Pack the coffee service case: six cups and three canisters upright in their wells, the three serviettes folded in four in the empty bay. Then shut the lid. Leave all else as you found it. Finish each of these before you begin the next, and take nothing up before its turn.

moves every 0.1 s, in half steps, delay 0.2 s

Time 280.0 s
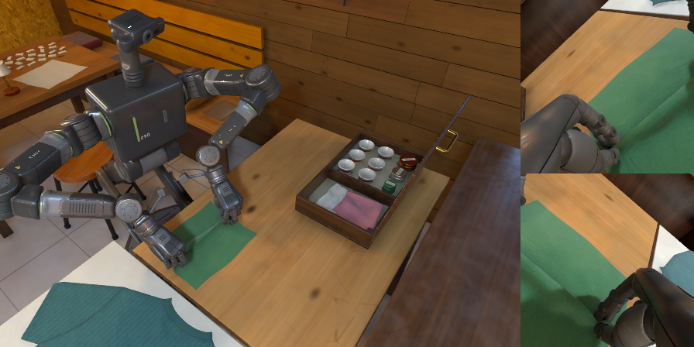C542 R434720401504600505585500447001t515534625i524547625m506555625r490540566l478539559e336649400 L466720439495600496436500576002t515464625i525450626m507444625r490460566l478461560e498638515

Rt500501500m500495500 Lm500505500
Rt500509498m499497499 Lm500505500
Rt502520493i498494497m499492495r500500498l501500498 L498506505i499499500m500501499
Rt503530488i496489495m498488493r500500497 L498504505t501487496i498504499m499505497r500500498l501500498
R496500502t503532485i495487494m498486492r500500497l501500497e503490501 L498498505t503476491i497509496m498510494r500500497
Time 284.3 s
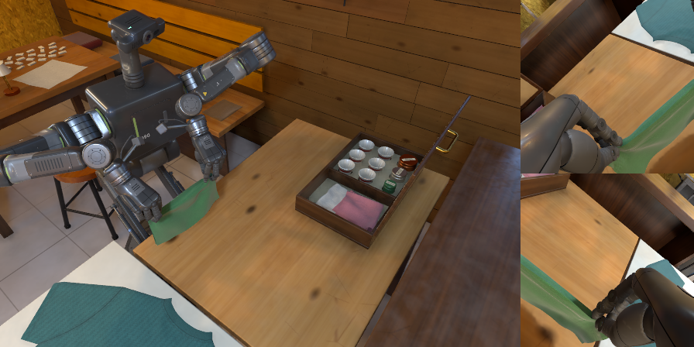C542 R422684412503600506584501446000t517541624i527548625m505549625r490543556l478542551e323637406 L455683450495600497436499576000t516462624i526454624m506451625r490457556l478458551e495616528

R524526513 L524528513e512512510
R526530503 L524532504e511514504
R526534490500500500500 L526536490e510522493
R528534480504500503500 L530534479502500504500e511526490
R530532474504500505500 L531532476503500505500
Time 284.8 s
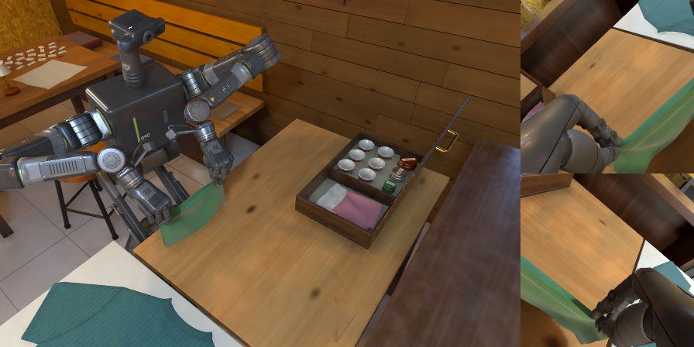C542 R428691413503600505584500446000t517541624i527548625m505549625r490543556l478542551e329637404 L461691451496600496436500576000t516462624i526454624m506451625r490457556l478458551e498620529

R532528474504500505500 L532528475504498505500
R531528476503500505500 L532530475504498505500
R532528475504500505500 L532528474504500505500
R532528474504500505500 L532528475503500507500
R532528474504500505500 L532528475505500506500
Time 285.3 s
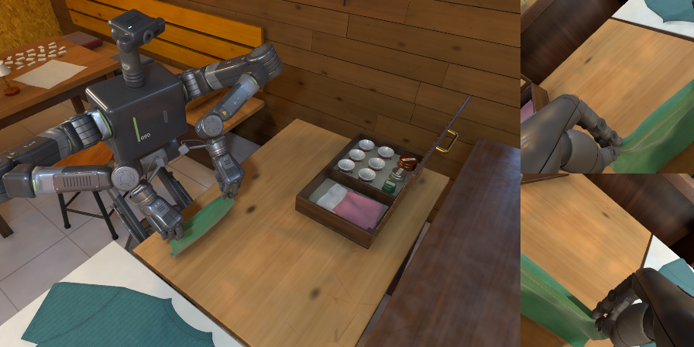C542 R436699406498600509584506446000t517541624i527548625m505549625r490543556l478542551e339638402 L469699444491600500435494576000t516462624i526454624m506451625r490457556l478458551e500627526

R531528476505500506500 L532528475505500506500
R532528475506500508500 L530530474505500506500
R532530475506500508500e549504496 L530532474506500508500e501524484
R531528476505500506500 L531530476506500508500
R527526478505500506500 L527526478505500506500
